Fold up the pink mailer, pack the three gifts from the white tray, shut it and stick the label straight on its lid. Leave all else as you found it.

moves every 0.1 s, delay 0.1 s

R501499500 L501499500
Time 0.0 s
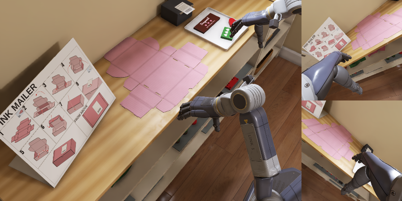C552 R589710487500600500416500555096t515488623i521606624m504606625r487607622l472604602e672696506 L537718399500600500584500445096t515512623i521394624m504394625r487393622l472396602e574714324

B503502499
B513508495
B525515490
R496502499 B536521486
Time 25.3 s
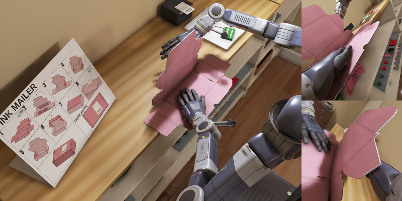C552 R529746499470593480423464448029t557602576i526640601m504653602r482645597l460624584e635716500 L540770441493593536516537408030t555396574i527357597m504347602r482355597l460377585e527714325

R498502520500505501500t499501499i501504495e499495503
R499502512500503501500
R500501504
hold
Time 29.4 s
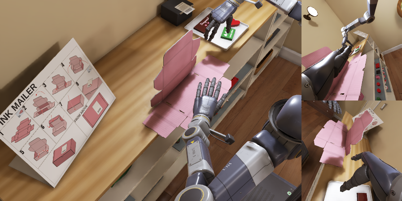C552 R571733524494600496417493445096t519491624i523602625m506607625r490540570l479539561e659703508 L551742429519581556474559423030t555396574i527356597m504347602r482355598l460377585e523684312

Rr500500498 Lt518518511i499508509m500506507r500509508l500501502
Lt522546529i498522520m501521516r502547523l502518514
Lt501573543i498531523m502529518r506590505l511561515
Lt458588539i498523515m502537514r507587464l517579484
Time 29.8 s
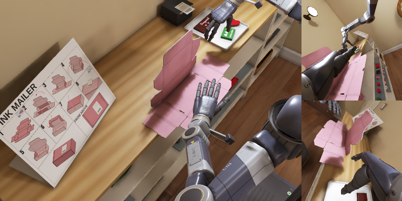C552 R571733524494600496417493445096t515488623i523604625m506607626r490540566l478539560e659703508 L551742429519581556474559423044t577426594i525371612m505361615r484388618l462390596e523684312

Lt444570522m501526508r505552449l513557461
Lt455541504i499508503m500515503l511521465
Lt482517498r501502490l505502486
Lt491508498i500502501r500500495l502500494
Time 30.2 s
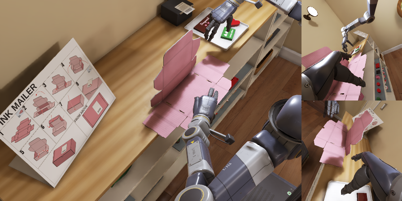C552 R571733524494600496417493445096t515488623i523604625m506607626r490540567l478539560e659703508 L551742429519581556474559423096t521507625i523395624m506393625r490460570l478461565e523684312

hold
Ll500499497
Ll500500499
Ll500500499
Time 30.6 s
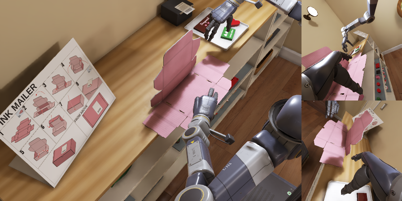C552 R571733524494600496417493445096t515488623i523604625m506607626r490540567l478539560e659703508 L551742429519581556474559423096t515512623i524394624m506394625r490460566l479461560e523684312

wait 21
R501503477503498497500 L506508500506496498500t500498500i500502500m500502500
R501506455505496493500 L511517501511493497500t500490501i500510501m500511500
R497506447506495492500e499500500 L513519502513492497500t500486502i500514501m500513501
R492506448506495492500e490496503 L512519503512492497500t500487501i500513500m500512500
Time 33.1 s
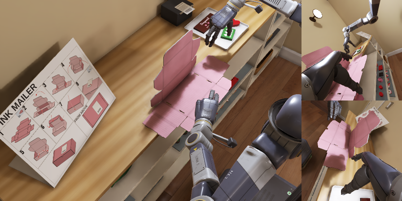C552 R571735512501600501419502442096t515488623i523604625m506607626r490540567l478539560e660704507 L554747430517574565481567429091t515507623i523402625m506401625r490460566l479461560e535703306

R483507452505495493500e478495504 L508519506509491498500i500512500m500512500
R475506456504496494500e467493505 L503519509505492499500i500505500m500510500
R471506458504497495500 L498516511503493499500t500496498i500504500m500505500
R472507459504497495500 L495511512501495500500t500499500i500503500m500502500
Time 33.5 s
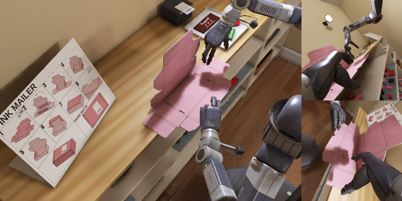C552 R563738492511599509424515437096t515488623i523604625m506607626r490540567l478539560e647701509 L557755434510565576492576436067t515496624i523414625m506415625r490460566l479461560e550719306

R479515468503497496500 L493505513t500485500i500510500m500508499r500499498l500500498
R487524480 L491501513500499500500t500497500i500501500m500501500r500500499l501500500
R495527491501499500500e495510495 L495499508t500484499i500506500m500507499r500500498l500500499
R501524499e502510496 Lt500503500i500496500m500497500r500500501l500500501
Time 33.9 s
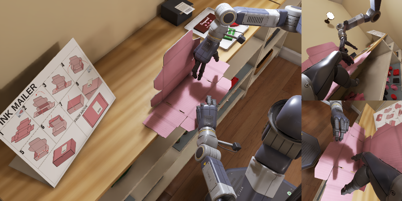C552 R554746480516598513427521435096t515488623i523604625m506607626r490540567l478539560e638703507 L553757440507564576494577436053t515487625i523420625m506419625r490460565l479461559e549723311

R505519503e506509497 L501499500
R506515505e508507498 L501497500500501500500
R506514505m500499501 L499488501496505501500
L499478504491509501500
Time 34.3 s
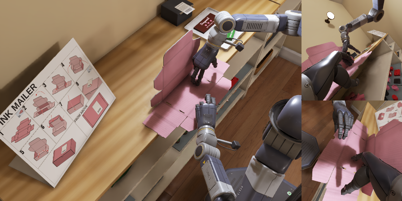C552 R555752481512598513426518435096t515488623i523604625m506609623r490540567l478539560e641706507 L553756439508565576493576436057t515489625i523417625m506417625r490460566l479461559e544720311

Rm500496503 L499476507488511502500
L498479508487510503500t498498500
Rm500495503 L498482509487509504500t497496500
Rm500494504 L497484510486507504500t496494500
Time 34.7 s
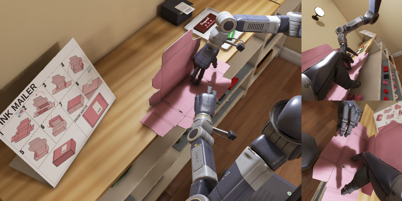C552 R555752481511599512426516435096t515488623i523604625m506609623r490540567l478539560e642707506 L553747441516578561480563425062t518494625i523417625m506417625r490460566l479461560e520697322

L493486512484502504500t495493500
Rm501493504 L491489514484497505500t495492499
R504511502503500494500m501493504 L490492514485493504500t494492499
Rm501492504 L489494513487491503500t495492499
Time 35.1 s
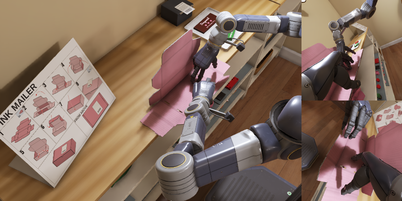C552 R555752481510599511426515435096t515488623i523604625m506609624r490540567l478539560e642707506 L550743446512591541476543413060t516492624i523417625m506417625r490460566l479461560e509673340

R505511502m500492504 L488496511489488503500t496493500
Rm500492504 L488499509491485502500t497493500
Rm500491504 L488500508492484501500e499487520
L487500508492484501500e500485523
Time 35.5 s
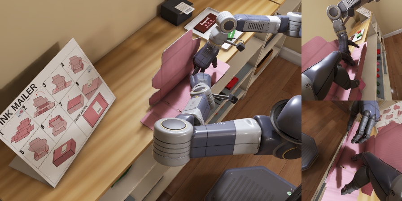C552 R555752481510599511426515435096t515488623i523604625m506609625r490540567l478539560e642707506 L546742449503596528493528404058t515490624i523417625m506417625r490460566l479461560e508664351

Rm500490503 L486501508492484501500e500488521
L486502507493483501500t497494500e500493519
Rm500489503 L486502505494483500500e501497518
L486503504495482499500e500500515
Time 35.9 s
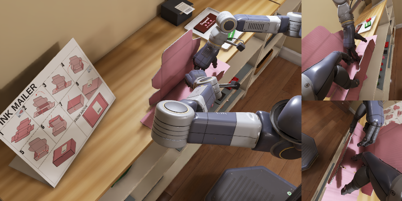C552 R555752481510599511426515435096t515488623i523604625m506608625r490540567l478539560e642707506 L541742452498598517517517403057t515489624i523417625m506417625r490460566l479461560e508660360

Rm501489503 L486504504495482500500
L487504503495483500500
Rm501488503 L488504502496483499500
L488504500497482499500t497496500
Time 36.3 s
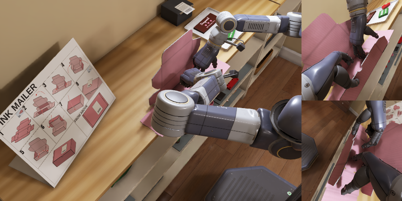C552 R555752481510599511426515435096t515488623i523604625m506608625r490540567l478539560e642707506 L537743453496599510541510409057t515488625i523417625m506417625r490460566l479461560e508662367

L488504499497482499500e502504514
Rm501487503 L489505499497483499500e501502512
L491504499498489500500t497497499
L495503499498496500500
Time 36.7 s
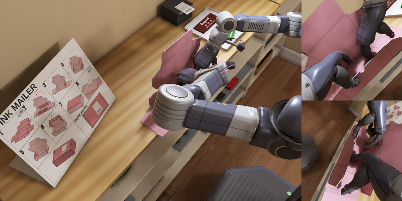C552 R555752481510599511426515435096t515488623i523604625m506608625r490540567l478539560e642707506 L534744453497600505562506422057t515489625i523417625m506417625r490460566l479461560e509663372

L502504499497498498500
Rm500486502 L507504500495498496500
L510504500493497495500t498497500
Rm500486503 L511505501493497494500
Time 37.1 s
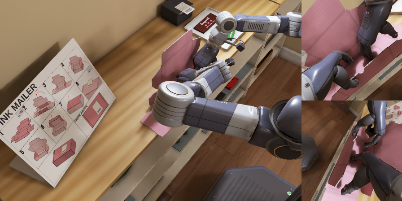C552 R554752481510599511426515435096t515488623i523604625m506607625r490540567l478539560e642707506 L536744453501600500565499424057t511489624i523417625m506417625r490460566l479461560e510663375

L509507501492498491500t502497501
L507509501491499487500e499505501
L505510501491499484500t503497500e499508500
L504511501492499485500t503497500e499512501
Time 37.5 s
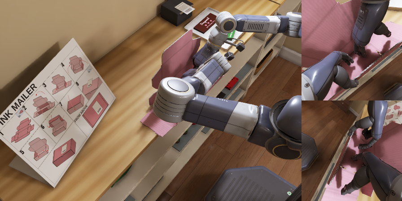C552 R554752481510599511426515435096t515488623i523604625m506608625r490540567l478539560e642707506 L541747453517598487565479427057t512489625i523417625m506417625r490460566l479461560e510665377

L504512500495499491500t503498500e499511501
L504514497t503498500e500509502
Rm501485504 L505514495e500507501
L506514493t501498500
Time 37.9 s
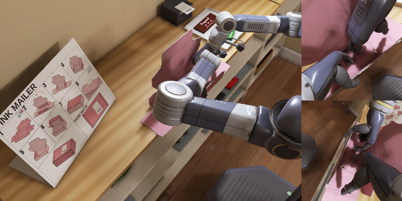C552 R555752481510599511426515435096t515488623i523604625m506608625r490540567l478539560e642707506 L543751453527595483563469429056t516489624i523418625m506418624r490460566l479461560e510668377

L506514493t500499500m500498501
Li501499501
Rm501484503 Lm501498502
hold
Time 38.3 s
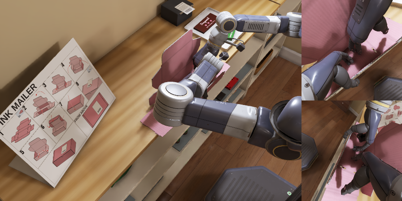C552 R555752481510599511426515435096t515488623i523604625m506608625r490540567l478539560e642707506 L543751453525596485564472428057t516489624i523417625m506418624r490460566l479461560e510668377

Lt499500500
Rm501484503 L505514494m500497502
Li501498501
Lt498499501m500497503
Rm501484503
Lm500496502
Rm502483503 L505514494t499498500m500496503
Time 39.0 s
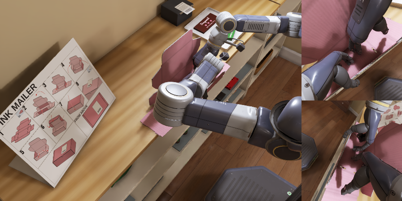C552 R554752481510599511426515435096t515488623i523604625m506607625r490540567l478539560e642707506 L543751452525596486564473428058t515491625i523417626m506418625r490460566l479461560e510668377

Lt500497500i500501500m500501501
Lt500489499i500505500m500505500r500500498l500500498
Lt501482498i499509499m500509499r500500497l501500497
Lt501486498i500508499m500507499r500500497
Lt500492499i500510500m500506500r500500497l501499497
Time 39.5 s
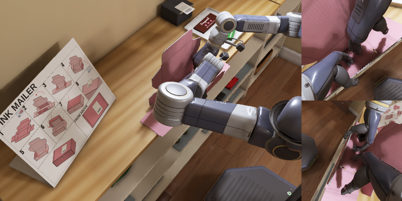C552 R554752481510599511426515435096t515488623i523604625m507607625r490540567l478539560e642707506 L543752453525596486564472428043t516480624i523420625m506424624r490460564l479461557e510668377

Lt500498500r500500497
Rm501483503 Lt499501501r500500497l500500498
Li500503501m500501501r500500497l500500498
Lt499501500i500501501r500499498l500499499
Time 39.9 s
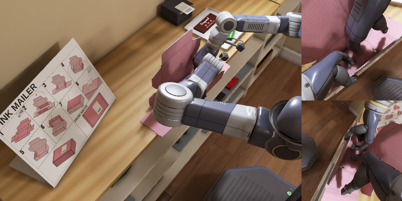C552 R554752481510599511426515435096t515488623i523604625m507607625r490540567l478539560e642707506 L544752452526595485563471428035t516478624i523427624m506429624r490460560l479460554e510669377

Lt500501500m500499501r500499500
Lt500501500r500499502l500500502
Rm500482503 Lt500501500r500500503
Ll500501503
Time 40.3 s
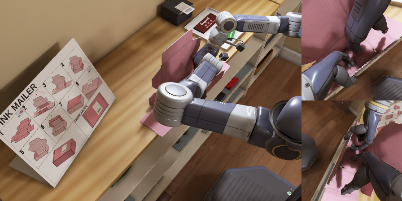C552 R554752481510599511426515435096t515488623i523604625m507607625r490540567l478539560e642707506 L544752452526595485563471428037t515480624i523428624m506430624r490459561l479459555e510669377

Li500499501r500500502
hold
Lm500498501r500500502l501501501
Lt499500500
hold
Ll500500501
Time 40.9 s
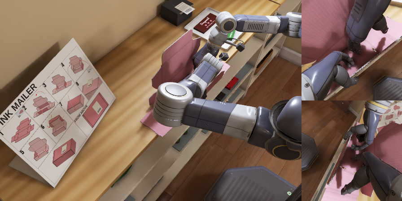C552 R554752481510599511426515435096t515488623i523604625m506607625r490540567l478539560e642707506 L544752452526595485563471428039t515482624i523428625m506429624r490459564l479461558e510669377

hold
L503510495496500497500
L503510495494500495500
L502509495493500494500
L503509495494501495500
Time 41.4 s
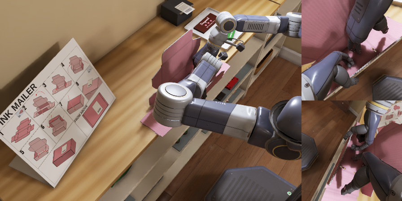C552 R554752481510599511426515435096t515488623i523604625m506607625r490540567l478539560e642707506 L543752452529594482563467429039t515482624i523428625m506429624r490459564l479461558e510669377

hold
hold
Rm501481503
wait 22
Rm502480504
hold
hold
hold
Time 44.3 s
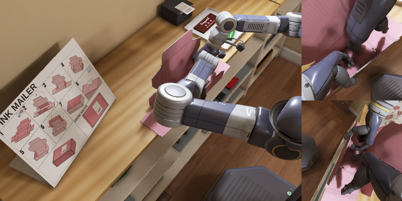C552 R554752481510599511426515435096t515488623i523604625m507606626r490540567l478539560e642707506 L543752452531593481562465429039t515482624i523428625m506429624r490459564l479461559e510669377

hold
Rm501481502
hold
hold
Rm500481502
hold
hold
Rm501482502
hold
hold
hold
Rm501482503
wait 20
Rm501482503
hold
hold
hold
hold
hold
hold
hold
R503502501
R502492499
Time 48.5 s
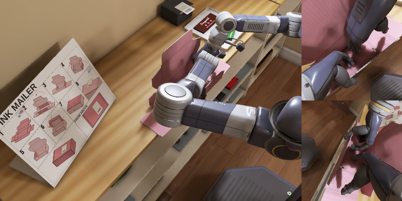C552 R554751481511599511426515435096t515488623i523604625m506605625r490540567l478539560e641707507 L543752452531593481562465429039t515482624i523428625m506429624r490459564l479461559e510669377

R504483502500503495500m500489502
R508478506497507497500m499508499e504488504 L504509494497500498500
R512484509494510498500m499514498e512493503
R513492509491513498500m499514497
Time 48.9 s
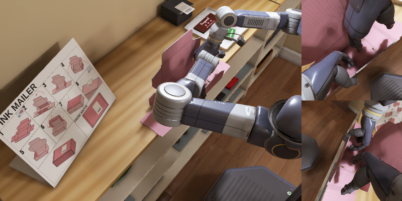C552 R557745482516598508422518440096t515488623i523604625m507595628r490540567l478539560e643703508 L543752453531593480562465430038t515483624i523429624m506430624r490459564l479461559e510669377

R513496509490514498500m500508498
R513496509491514498500m500504499
R513496509491514498500
R513496510491515499500
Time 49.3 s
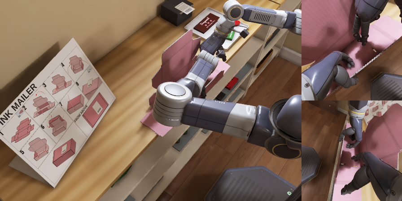C552 R563743486519598490412512455096t515488623i523604625m506606625r490540567l478539560e651707507 L543752453531593480562465430038t515483624i523429624m506430624r490459564l479461559e510669377

R512498513492516500500
R511501517493517500500
R510502519494517500500
R510501519495517500500e519504494
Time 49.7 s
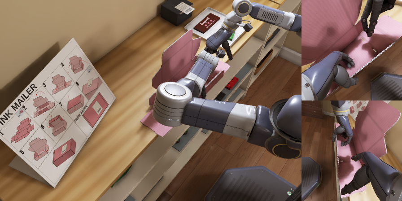C552 R568742492514595474403508477096t515488623i523604625m506606625r490540567l478539560e660711504 L543752453531593480562465430038t515483624i523429624m506430624r490459564l479461559e510669377

R509501518495517500500e518504494
R508502517495518501500e516506493
R503503516496518501500
R497504514497517500500
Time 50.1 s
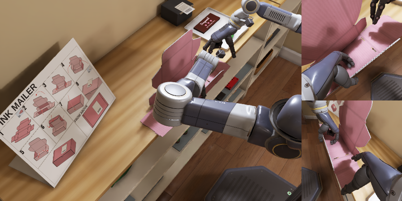C552 R571743500505593464400507504096t515488623i523604625m506606625r490540567l478539560e668713501 L543752453531593480562465430038t515483624i523429624m506430624r490459564l479461559e510669377

R491506511497517500500
R487507509497518501500
R484508507498519501500
R482509504499517500500
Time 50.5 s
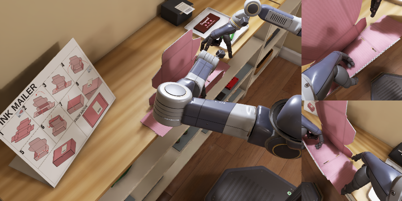C552 R566745505494591459405507530096t515488623i523604625m506606625r490540567l478539560e667717498 L543752453531593480562465430038t515483624i523429624m506430624r490459564l479461559e510669377

R478512492500512500500
R478513480501506500500e487505499
R495508476501500500500e499505496
R514503479499496501500e514508490
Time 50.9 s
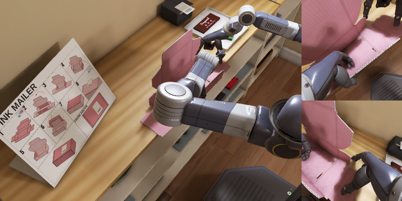C552 R558750500488591460410507544096t515488623i523604625m506606625r490540567l478539560e664719497 L543752453531593480562465430038t515483624i523429624m506430624r490459564l479461559e510669377

R519501483493496505500e519513483
R514501485489497509500i501502499e518518478
R509502487487499510500
R506502489487501511500i501503499
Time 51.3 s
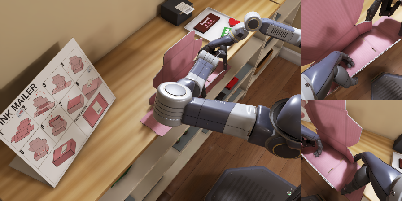C552 R564751493482584450408503539096t515488623i523604625m506606625r490540567l478539560e672727488 L544752453531593480562465430038t514483624i523430624m506430624r490459564l479461559e510669377

R504501490487502511500
R503501489488504511500
R502502489489507510500
R500503489490510509500
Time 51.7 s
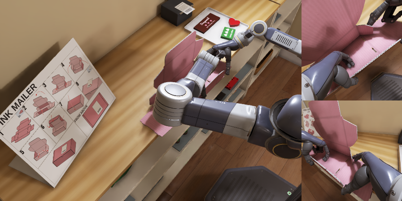C552 R565751488465569437411496544096t515488623i523608623m506606625r490540567l478539560e675736474 L543752453531593480562464430038t514483624i523430624m506431624r490459564l479461559e510669377

R498503490492512507500i501499501e502517462
R497501491494513505500t500509502i501494502m500496500e501513465
R495499495497509503500t500517502i501486502m500488500
R494498500499504501500i501483502m500488500
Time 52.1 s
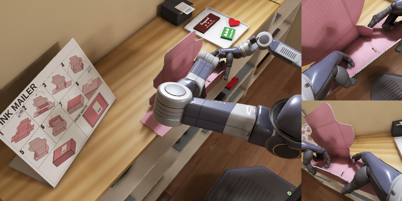C552 R563751485447557438421493561096t515493624i523605624m506603625r490540567l478539560e675742459 L544752452531593480562464430038t514483624i523430624m506430624r490459564l479461559e510669377

R494499502t500508500i500486500m500488500
R494499503500501500500t501494500i500488500m500488500
R494499503500502500500t501494500i500488500m500488500
R494499502500502500500t501502500i500499500m500501500
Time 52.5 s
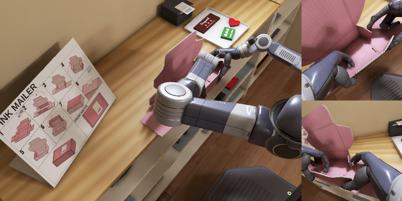C552 R561751486445557439423493563076t514496624i523588625m506587625r490540567l478539560e673742461 L543752453531593480562464430038t514483624i523430624m506430624r490459564l479461559e510669377

R494499501t502521501i500496500m500498499r500500498l501500498
R494498502500502500500t503537499i499490500m500492498r500500497
R494499500t503542495i499484499m500485497r500500497l501500497
R495500496t502524497i500490500m500492499r500500497
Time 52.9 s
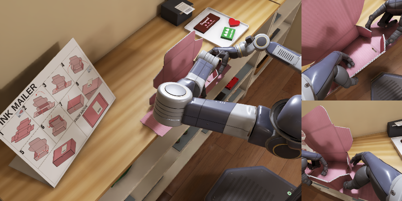C552 R558750487443557440424493565045t515519625i523580626m506579624r490540564l479539558e672742462 L543752453531593480562464430038t514483624i523430624m506431624r490459564l479461559e510669377

R496500493t502522492i500485497m500487498r500500497l501500497
R496499493t501506497i500492498m500493499r500500497
R496500494t500495501i500499500m500499501r500500497l500500498
R495500493t499482505i501508501m500507502r500500497l500500498
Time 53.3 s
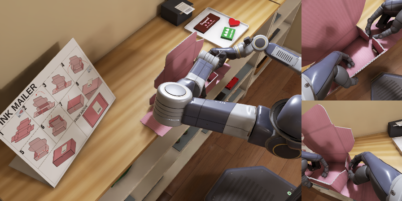C552 R556750485443557441424493565008t516543618i522565623m506566622r491540561l479539555e671743461 L543752453531593480562464430038t514483624i523430624m506431624r490459564l479461559e510669377

R493500490t499479505i501510501m500508502l500501498
R490500487i501507501m500506501r499501499
R488500485t500491501r499502500l500501500
R488500485i500502501r499502501l500501501
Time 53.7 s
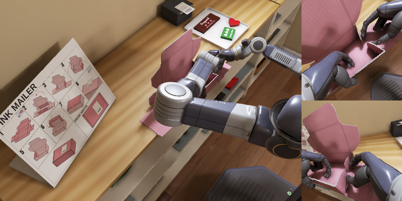C552 R553750481443557440424493565037t515523623i523575625m506575624r490540558l479540553e669744460 L543752453531593480562464430038t514483624i523430624m506431624r490459564l479461559e510669377

R490500487t500497501m500501501r500501502l500500502
R491500488t501497500i500502500r500500502
R491500489m500502501r500500502l501499502e496501502
R492500490t501497500m500502500r500500502l501499502
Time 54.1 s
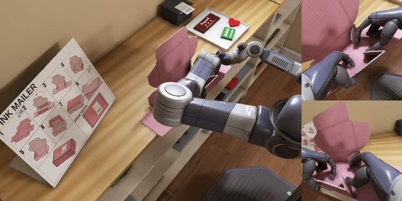C552 R548750476443557440424493565042t514519624i523576625m506576625r490541561l478540555e666745460 L543752453531593480562464430038t514483624i523430624m506430624r490459564l479461559e510669377

R496500494i500501500r500500502
Rr500500502l500500502
hold
Rr500500501
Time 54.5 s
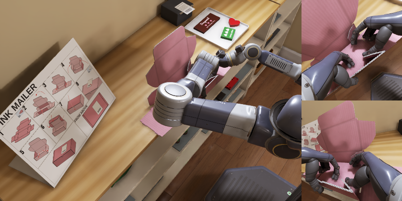C552 R547750474443557440424493565044t515518624i523577625m506577625r490541564l479540558e666745460 L543752452531593480562464430038t514483624i523430624m506430624r490459564l479461559e510669377

hold
Rr500500501
Rl500500501
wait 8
R501500501t500498500
R508500509i500501500m500502500r500499501
R516500518t500496500i500503500m500504500l501499501
R520500522t500495500i500504500m500505500r500500501
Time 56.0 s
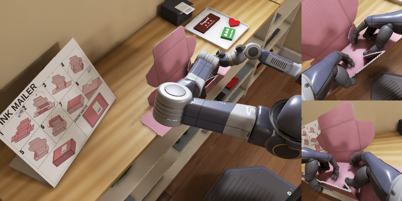C552 R549750477443557440424493565046t515517624i523578625m506578625r490540565l478540559e668744460 L543752452531593480562464430038t514483624i523430624m506430624r490459564l479461559e510669377

R520500522r500500501
R519500522
R517500520
R511500512
